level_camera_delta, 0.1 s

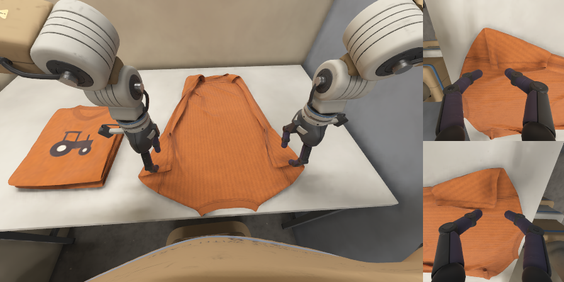R 224 397 240, 0 100 -1, 10 -1 -99, 40, tips 0 -28 146, 0 28 147. L -157 397 223, 0 100 0, -10 0 99, 40, tips 0 29 146, 0 -28 147. Base. Head -6 54. Camera 1288, 0 82 58, 100 0 0

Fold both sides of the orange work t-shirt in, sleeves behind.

R501505500500500500502t500499500i500501500 L501506500500500500499t500500500i500500500 B500500500 E500499
